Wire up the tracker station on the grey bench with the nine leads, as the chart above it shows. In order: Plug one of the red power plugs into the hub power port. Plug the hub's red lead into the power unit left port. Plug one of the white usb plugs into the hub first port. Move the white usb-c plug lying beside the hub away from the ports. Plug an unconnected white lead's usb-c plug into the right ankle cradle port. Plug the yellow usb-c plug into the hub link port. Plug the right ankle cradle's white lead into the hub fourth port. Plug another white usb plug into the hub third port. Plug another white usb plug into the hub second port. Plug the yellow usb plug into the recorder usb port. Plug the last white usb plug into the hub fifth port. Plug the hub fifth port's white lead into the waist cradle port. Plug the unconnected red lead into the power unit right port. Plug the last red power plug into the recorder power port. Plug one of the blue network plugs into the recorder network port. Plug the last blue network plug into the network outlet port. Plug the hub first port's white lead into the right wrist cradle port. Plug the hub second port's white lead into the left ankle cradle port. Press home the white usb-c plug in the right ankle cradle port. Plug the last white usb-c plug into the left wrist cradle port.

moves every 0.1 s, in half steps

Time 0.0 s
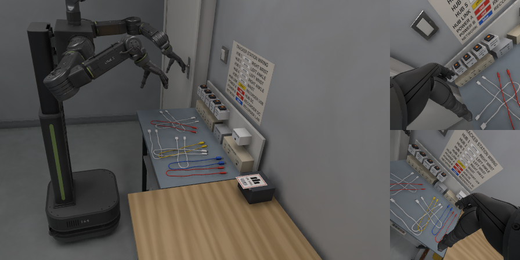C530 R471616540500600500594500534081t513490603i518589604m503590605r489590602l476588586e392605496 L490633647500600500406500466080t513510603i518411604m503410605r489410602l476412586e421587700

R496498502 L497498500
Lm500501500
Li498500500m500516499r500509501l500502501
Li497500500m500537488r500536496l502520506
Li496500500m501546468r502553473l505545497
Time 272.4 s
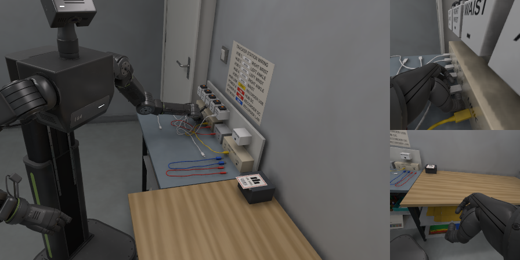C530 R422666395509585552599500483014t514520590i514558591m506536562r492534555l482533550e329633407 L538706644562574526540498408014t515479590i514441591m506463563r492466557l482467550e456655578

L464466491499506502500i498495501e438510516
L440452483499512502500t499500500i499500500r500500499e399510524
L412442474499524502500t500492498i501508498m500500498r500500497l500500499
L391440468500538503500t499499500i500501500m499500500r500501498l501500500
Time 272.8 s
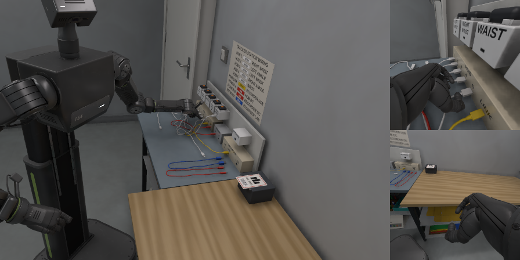C530 R422666395509585552599500483014t514520590i514558591m506536562r492534555l482533550e329633407 L531701642562575522535498406014t514479590i514441591m506463562r492466557l482467550e444657581

L378442463499550504500t500499500i500502500
L378444453501556506500t501491498i502509497m500500499r500500498l500500499e316448539
L390450437500562507500t500501500i500501500m501500500r500500499l500500501
L414460415501566508500t500503501i499498501l500500501
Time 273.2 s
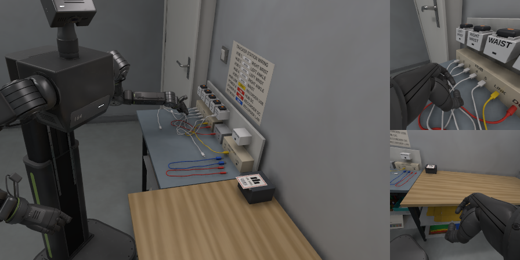C530 R422666395509585552599500483014t514520590i514558591m506536562r492534555l482533550e329633407 L511691634563577503505499400008t514475589i515446590m506464562r492466555l482467550e416652586

L451474396501570508500m500500501r500500501l500500501
L484486381501572508500
L511498376501572508500e470450530
L528506373502574507500e495456534
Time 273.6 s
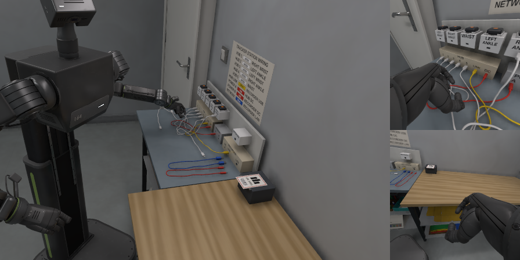C530 R422666395509585552599500483014t514520590i514558591m506536562r492534555l482533550e329633407 L508689618558580484474500404013t514479590i514442591m505464562r492466556l482467550e403642590

L536508372502574507500e515464536
L539508372502574507500e528470536
L540508370504572505500e544468541
L541508368504570505500
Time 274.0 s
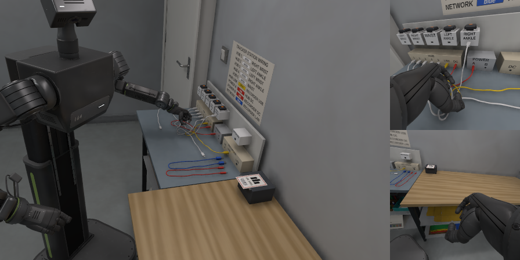C530 R422666395509585552599500483014t514520590i514558591m506536562r492534555l482533550e329633407 L513691598545583466440500420013t514479590i514442591m505464562r492466556l482467550e406637595

L542508367505568504500
L546510365505564504500
L551512366505560504500
L562518374505554504500
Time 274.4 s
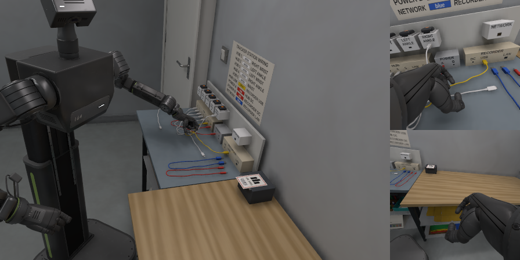C530 R422666395509585552599500483014t514520590i514558591m506536562r492534555l482533550e329633407 L520692577530585456416501445013t514479590i514442591m505464562r492466556l482467550e417633601

L581530398505544504500
L592536431503532502500
L587534468502520501500
L568526493e587490498
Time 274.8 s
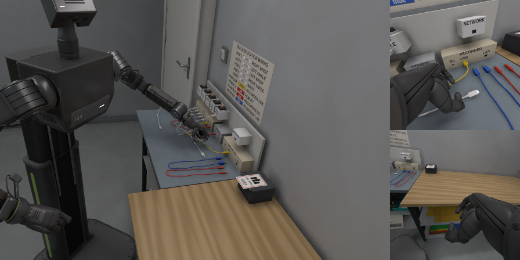C530 R422666395509585552599500483014t514520590i514558591m506536562r492534555l482533550e329633407 L533698564519586452407500463013t514479590i514442591m505464562r492466556l482467550e436634603

Le551490498
L519506504
hold
L503498502501500498500
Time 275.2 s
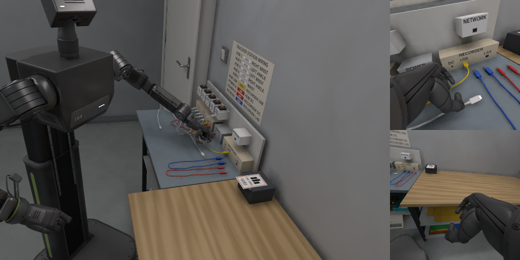C530 R422666395509585552599500483014t514520590i514558591m506536562r492534555l482533550e329633407 L537699564518586452407500464013t514479590i514442591m505464562r492466556l482467550e443632603

hold
hold
L496510485
L493520470
L490540453
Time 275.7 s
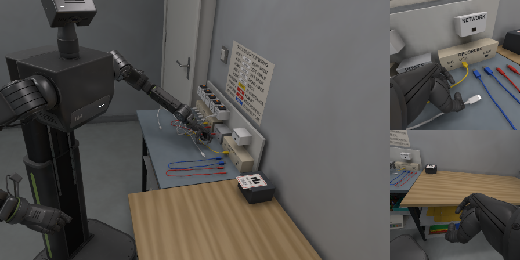C530 R422666395509585552599500483014t514520590i514558591m506536562r492534555l482533550e329633407 L536700563519586452406501465013t514479590i514442591m505464562r492466556l482467550e442634601

L488554446500498500500
L492556454
L494550468
L496536485
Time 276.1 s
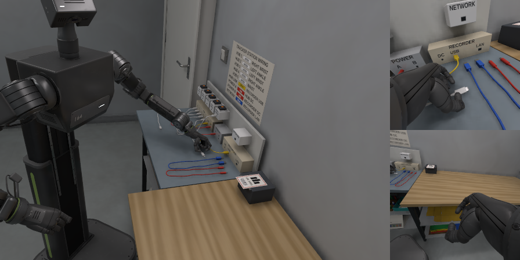C530 R422666395509585552599500483014t514520590i514558591m506536562r492534555l482533550e329633407 L535708556519586452407501464013t514479590i514442591m505464562r492466556l482467550e440644595

L498524493
hold
hold
hold
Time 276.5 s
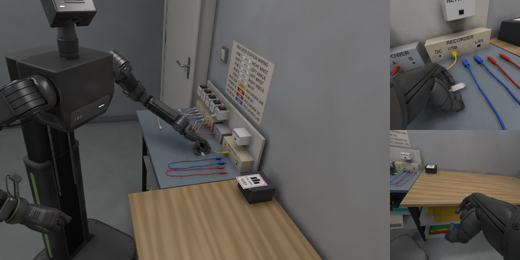C530 R422666395509585552599500483014t514520590i514558591m506536562r492534555l482533550e329633407 L535711555519586452407501464013t514479590i514442591m505464562r492466556l482467550e440646594

Lt500497500i500502500
Lt500495500i500505500
hold
L502500501i501505500
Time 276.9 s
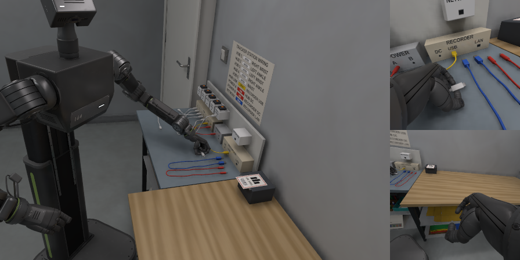C530 R422666395509585552599500483014t514520590i514558591m506536562r492534555l482533550e329633407 L535711555519586452407500464008t515476590i515445591m505464562r492466556l482467550e440646594

Li501505500
Lt500499500i501505500
Lt499498500i500505500
Lt500500499i500502499
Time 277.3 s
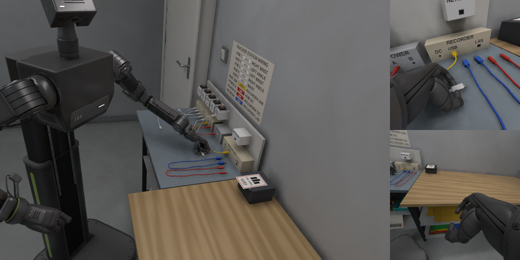C530 R422666395509585552599500483014t514520590i514558591m506536562r492534555l482533550e329633407 L535711555519586452407500464004t515474590i515451592m505464562r492466556l482467550e441646594

Lt500494498i501506497m500500498r500500498l500500498
Lt501489495i502510494m500500497l501500498
Lt501492497i502508496r500500497l501500498
Lt500495498i501505497m500500497l501500498
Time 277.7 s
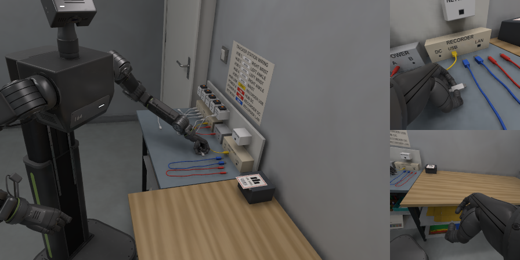C530 R422666395509585552599500483014t514520590i514558591m506536562r492534555l482533550e329633407 L535711555519586452407501464002t515473590i516452592m505463560r492466554l483467548e441646594

Li501506497r500500498
Lm500500497r500500498l500500498
Lr500500498l500500498
hold
Lm500500498r500500498l500500498
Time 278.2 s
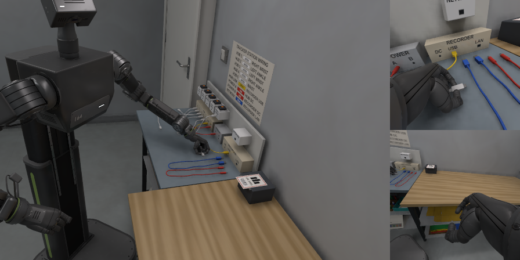C530 R422666395509585552599500483014t514520590i514558591m506536562r492534555l482533550e329633407 L535711555519586452407501464002t514473590i516452592m505463556r492466550l482467545e441646594

hold
hold
Lm500499498r500499498l500499499
hold
L498500499
hold
Lr499499499l500499499
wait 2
L498494499t501492497i501509495r500499500
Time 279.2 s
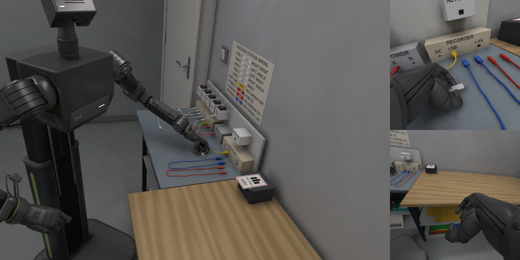C530 R422666395509585552599500483014t514520590i514558591m506536562r492534555l482533550e329633407 L535711555519586452407501464003t514473590i516452592m505462553r491465547l482465543e440646593

L498486499t501490496i502511494
L497464500
L495442504t501489495
L488416509500492500500e479464532
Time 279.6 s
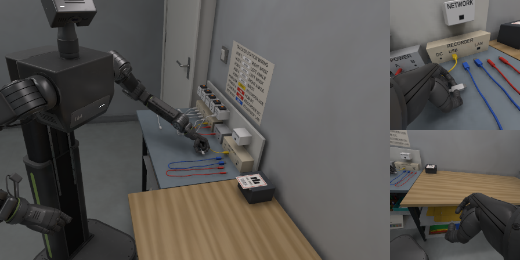C530 R422666395509585552599500483014t514520590i514558591m506536562r492534555l482533550e329633407 L535709555519586452407501464002t514473590i515452592m505462553r492464547l482465543e440644595

L479396514500484500500t502488495i503512493
L469386522500474500500t502486493i503514490
L460386530500468500500t503484492i504516489
L455392544500462500500t503482490i504518487
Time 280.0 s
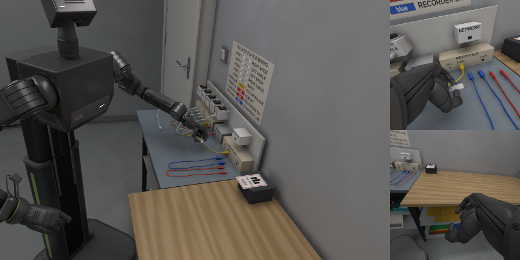C530 R422666395509585552599500483014t514520590i514558591m506536562r492534555l482533550e329633407 L531691558524586455411500454002t514472590i515452592m505462553r492464547l482465543e433640599

L450402557500458500500t503480488i505520485
L446414572500454500500t503479486i505521483
L444428585500452500500e419496492
L442440594500448500500i505520484e422496487
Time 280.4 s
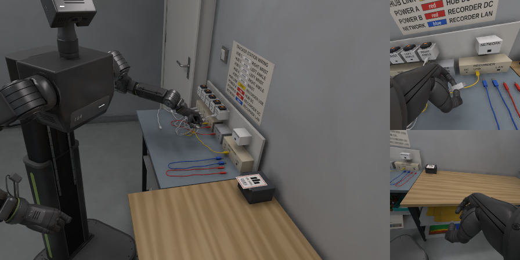C530 R422666395509585552599500483014t514520590i514558591m506536562r492534555l482533550e329633407 L523677568534586461424500435001t514472590i516453592m505462553r492464547l482465543e421639598

L444450601500446500500e429498484
L448458606501444498500e437502480
L453468610501444498500
L459480614501444498500
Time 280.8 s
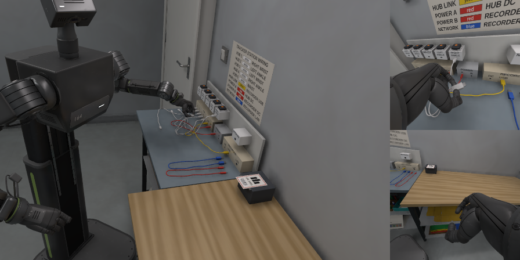C530 R422666395509585552599500483014t514520590i514558591m506536562r492534555l482533550e329633407 L516670584544585472445501416001t514471590i515453592m505462553r492464547l482465543e410639596

L467492618500444500500
L473504620500442500500e489518482
L480512620500442500500e502520487
L486518622500444500500e516520489
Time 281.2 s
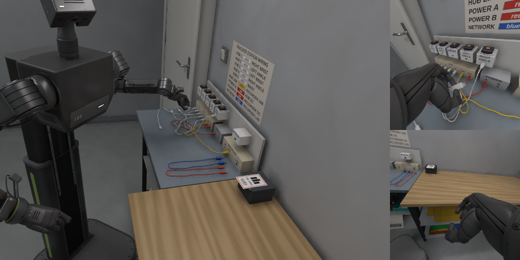C530 R422666395509585552599500483014t514520590i514558591m506536562r492534555l482533550e329633407 L511669602550585485472500404001t514471590i515453592m505462553r492464547l482465543e407641593

L496522622500446500500e530522493
L509526622500448500500e548522499
L525528616500448500500e569522504
L544528611503450500500e590518507
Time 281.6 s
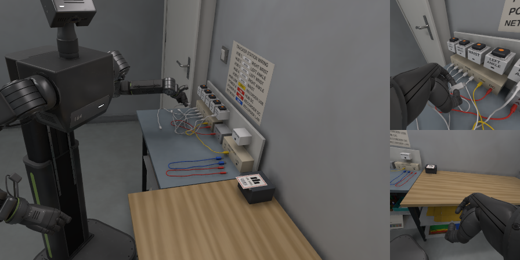C530 R422666395509585552599500483014t514520590i514558591m506536562r492534555l482533550e329633407 L512673621553585499499500400001t514471590i515453592m505462553r492464547l482465543e413644593

L563530602503454500500e607514510
L578528593503458500500e623506510
L586528585502464501500e628498509
L584522568500472500500e619490504
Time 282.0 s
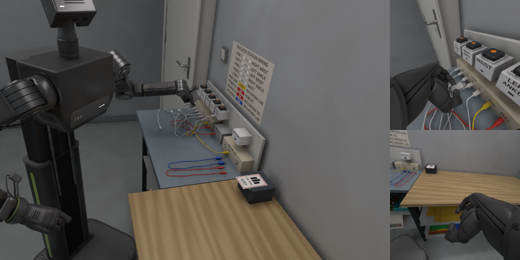C530 R422666395509585552599500483014t514520590i514558591m506536562r492534555l482533550e329633407 L522677636551585511521500402001t514471590i515453592m505462553r492464547l482465543e430646594

L573518552500480500500e602486501
L554510535
L534504521
hold
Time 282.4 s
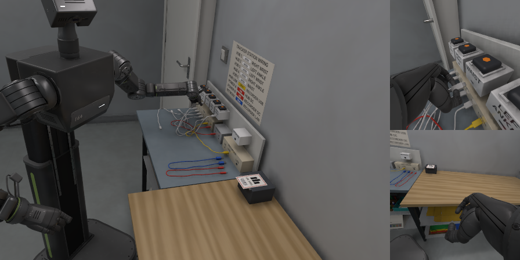C530 R422666395509585552599500483014t514520590i514558591m506536562r492534555l482533550e329633407 L531680643550585515529500404001t514471590i515453592m505462553r492464547l482465543e443644595

Lt504480487i505519486
Lt503485491i503515490m500499499r500499499l500499500
Lt502489494i502511494l500499499
Lt502490495i502510495
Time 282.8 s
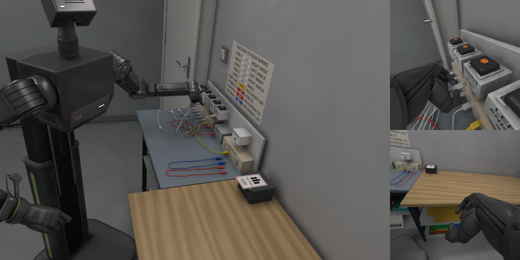C530 R422666395509585552599500483014t514520590i514558591m506536562r492534555l482533550e329633407 L533680644550585515530500404001t514472590i516453592m505462552r492464547l482465542e445644594

Li501510494
Ll500501501
hold
L501500498500498500500
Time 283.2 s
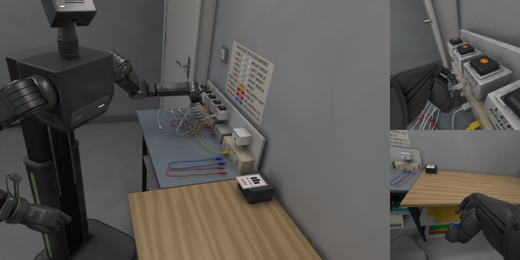C530 R422666395509585552599500483014t514520590i514558591m506536562r492534555l482533550e329633407 L533680644550585515530500404002t515472590i518453592m505461552r492463546l481465542e445644594

L501502498499494502500
L503506500496490502500
L504508501493484502500
L504508501490482503500
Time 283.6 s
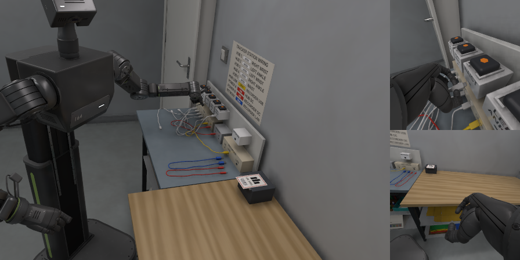C530 R422666395509585552599500483014t514520590i514558591m506536562r492534555l482533550e329633407 L533681644549586516534499406002t515472590i518453592m505461552r492463546l481465543e447644594

L504508501490482503500
L503506500493486502500
hold
L500500500
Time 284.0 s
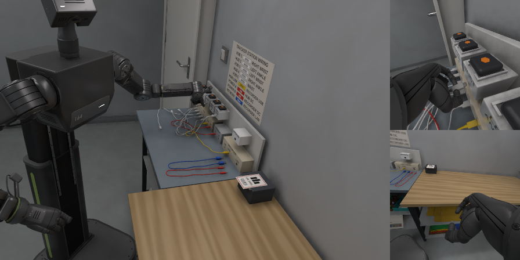C530 R422666395509585552599500483014t514520590i514558591m506536562r492534555l482533550e329633407 L534682644547587517541495409002t515472590i518453592m505461552r492463546l481465543e451644593

hold
hold
L502498501499500504500
L503498502498500506500
L505498504498500506500t503489495m500501501r500500501
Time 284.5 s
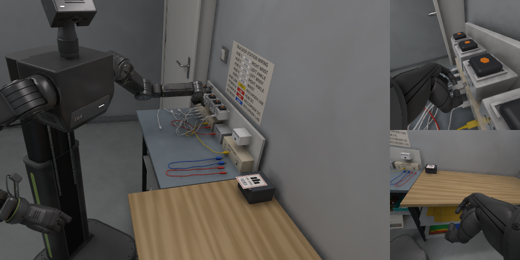C530 R422666395509585552599500483014t514520590i514558591m506536562r492534555l482533550e329633407 L534682644545588516542496409002t515472590i518453592m505461552r492463546l481465543e452643593

L506500502
L506500502
L506498502t502488494i500512492
Lt502489495i500510493
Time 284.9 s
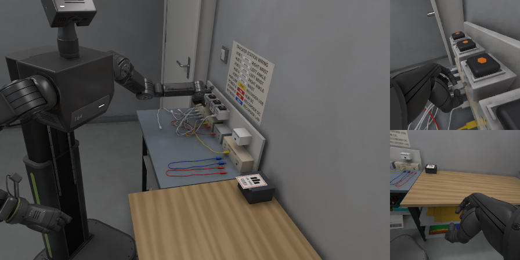C530 R422666395509585552599500483014t514520590i514558591m506536562r492534555l482533550e329633407 L535682645544589516542496409002t515472590i517453592m505462553r492463547l481465543e454642593

L504498501t503487493i501512492
Lt503484491i502514491
Lt504482490i504515490
Lt504480488i504517488
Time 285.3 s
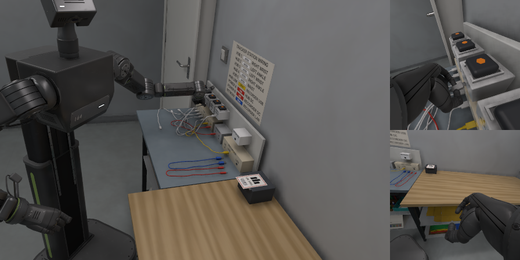C530 R422666395509585552599500483014t514520590i514558591m506536562r492534555l482533550e329633407 L535682645544589516542496409002t515472590i515453592m505462553r492463547l481465543e454642593

Lt504479486i504519486
Lt504477485i505520485
L503500500t504477484
Li505520484
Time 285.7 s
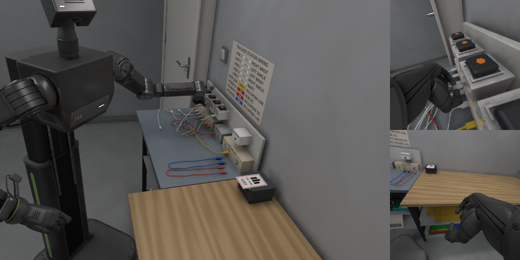C530 R422666395509585552599500483014t514520590i514558591m506536562r492534555l482533550e329633407 L535682645544589516542496409001t515472590i516453592m505462553r492463547l481465543e454642593

L504500498500498500500
L506500499500496500500
L507498500500492500500
L509498502500490500500
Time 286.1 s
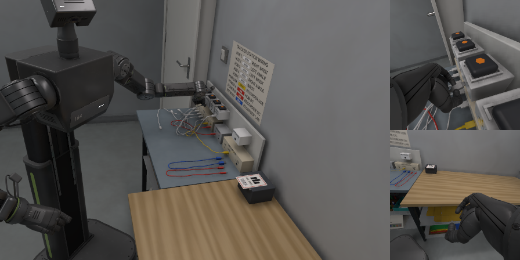C530 R422666395509585552599500483014t514520590i514558591m506536562r492534555l482533550e329633407 L536682645544588517544496410001t514471590i515453591m505462553r492463547l481465543e455642592

hold
hold
hold
hold
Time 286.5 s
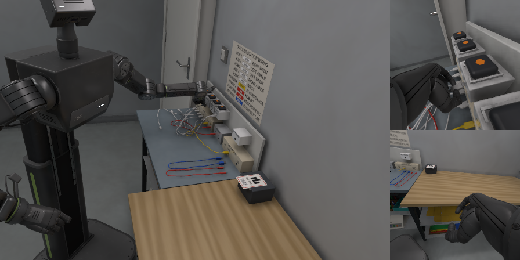C530 R422666395509585552599500483014t514520590i514558591m506536562r492534555l482533550e329633407 L536682645543588518547495412001t513471590i515453591m505462553r492463547l481465543e456642592

L508498503500498500500
L509498502
L510498503500496500500
L512498504500494500500
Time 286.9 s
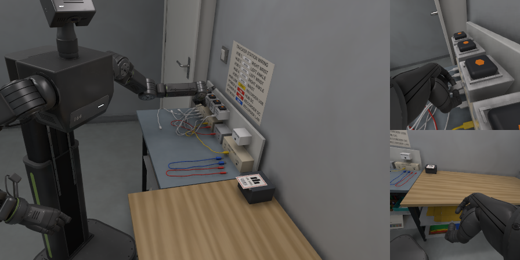C530 R422666395509585552599500483014t514520590i514558591m506536562r492534555l482533550e329633407 L536682645543588519548495412001t513471590i515453591m505462553r492463547l481465543e457642592

hold
hold
hold
hold
L504498505499510502500
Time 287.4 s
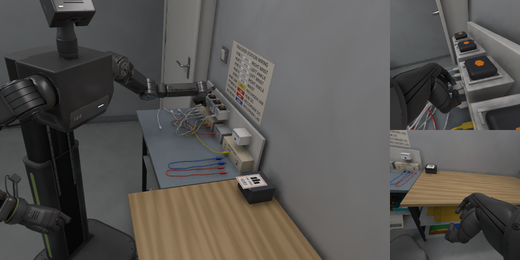C530 R422666395509585552599500483014t514520590i514558591m506536562r492534555l482533550e329633407 L536682645542588520550496413001t512471590i515453591m505462553r492463547l481465543e458642591

L499498504500518500500
L493498502500518500500
L490498500t508477484i505520486
L488498499
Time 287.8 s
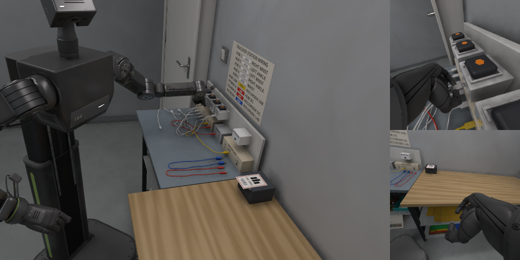C530 R422666395509585552599500483014t514520590i514558591m506536562r492534555l482533550e329633407 L536682645544588517543495410001t513471590i515453591m505462553r492463547l481465543e455642592

L488498499
L490498497
L490500497t503480487i504517489m500500499r500500499
Lt501485490i503513492m500499498l500499499
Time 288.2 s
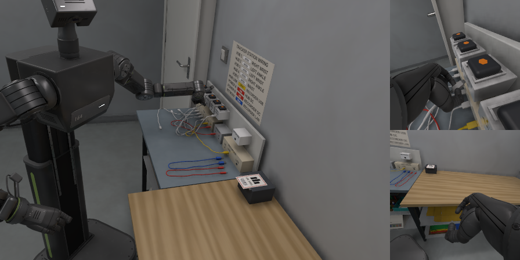C530 R422666395509585552599500483014t514520590i514558591m506536562r492534555l482533550e329633407 L534682645544588516542495409001t518471590i515453592m505462553r492463547l481465543e453643593

Lt500489493i502509495m500499499
hold
Li502510495l501500500
hold
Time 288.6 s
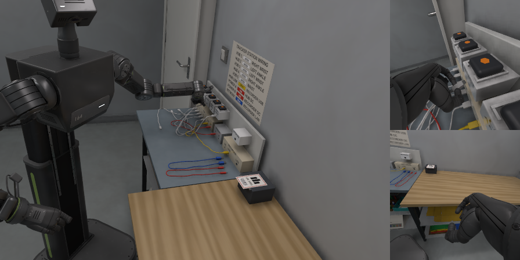C530 R422666395509585552599500483014t514520590i514558591m506536562r492534555l482533550e329633407 L534682645544588516542496409002t517472590i518452592m505461552r492463546l481464542e452643593

hold
Li499512493m500501501l500500501
hold
hold
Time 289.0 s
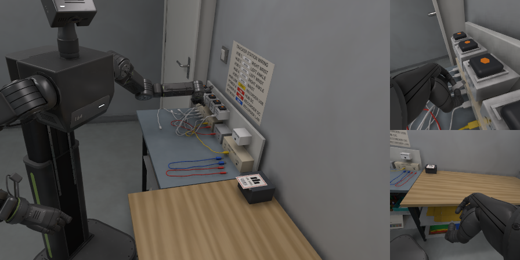C530 R422666395509585552599500483014t514520590i514558591m506536562r492534555l482533550e329633407 L534682645544588516542496409002t516472590i515452592m505462552r492463546l481464542e452643593

Lt501488494i502510494
hold
L498498499501504498500e492496507
L497496498502506497500
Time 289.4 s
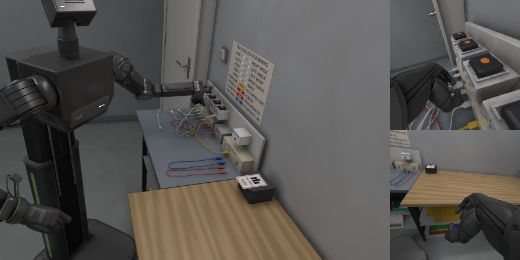C530 R422666395509585552599500483014t514520590i514558591m506536562r492534555l482533550e329633407 L534682645544588516542496409002t517472590i515452592m505462553r492463546l481464543e452643593

L495496496504512491500
L495494496505516486500
L495494496505518484500
L495494496505514486500
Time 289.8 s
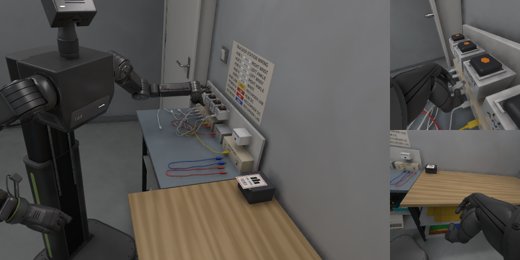C530 R422666395509585552599500483014t514520590i514558591m506536562r492534555l482533550e329633407 L534681644549586515536496407002t516472590i515452592m505462553r492463546l481464543e447644594

hold
hold
hold
hold
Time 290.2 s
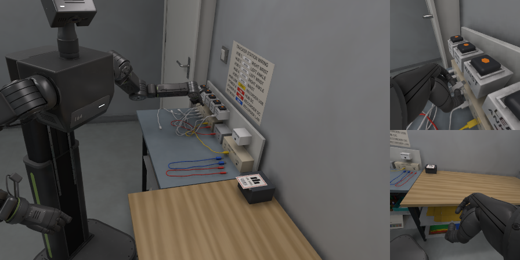C530 R422666395509585552599500483014t514520590i514558591m506536562r492534555l482533550e329633407 L533681644553583514531496405002t516472590i515452592m505462553r492463546l481464543e445645594

L502504501499504502500
L503508502498508503500
L505510504496510505500
L505510504498510506500t500488494i502511494
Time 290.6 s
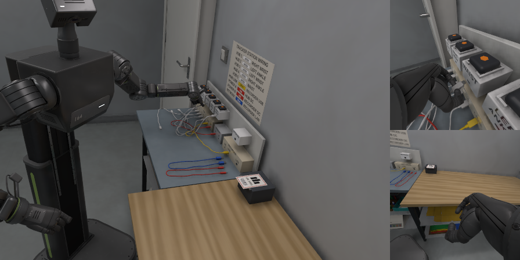C530 R422666395509585552599500483014t514520590i514558591m506536562r492534555l482533550e329633407 L534682644553584512529495404002t516472590i515452592m505462553r492463546l481464543e445644594

hold
hold
L500500500500502500500
L498500499
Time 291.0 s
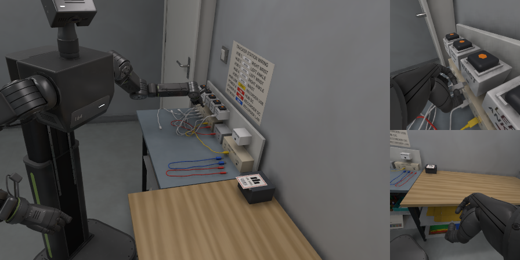C530 R422666395509585552599500483014t514520590i514558591m506536562r492534555l482533550e329633407 L534683644551585510526495404002t515472590i518452592m505462553r492463546l481464543e445644594

hold
hold
hold
L503500500499480504500
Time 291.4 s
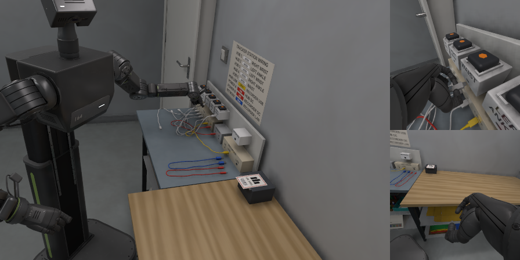C530 R422666395509585552599500483014t514520590i514558591m506536562r492534555l482533550e329633407 L534683644552585510526495404001t515472590i518452592m505462553r492463546l481464543e445644594

L507500500500462507500
L509500502500462507500
L509498502t502488494i499512493
L507498500500488503500t502489494i499511493
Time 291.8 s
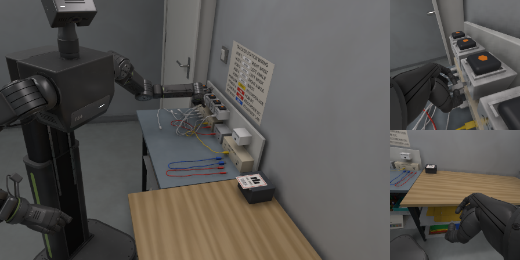C530 R422666395509585552599500483014t514520590i514558591m506536562r492534555l482533550e329633407 L535683645547587517541496409001t515472590i518452592m505462553r492463546l481464543e452644592

L506496502i499511494
Lt503488494i500512493
Lt503486492i499514491
Lt504488494i499512493
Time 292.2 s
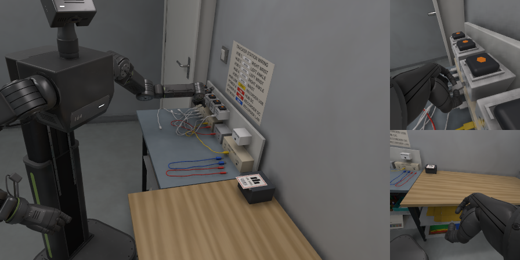C530 R422666395509585552599500483014t514520590i514558591m506536562r492534555l482533550e329633407 L536683645546587518543496410001t514472590i517452592m505462553r492463546l481464543e454643592

Lt504486492i501513492
Lt505484491i503515491
Lt505481489i504516489
Lt505480487i504518487
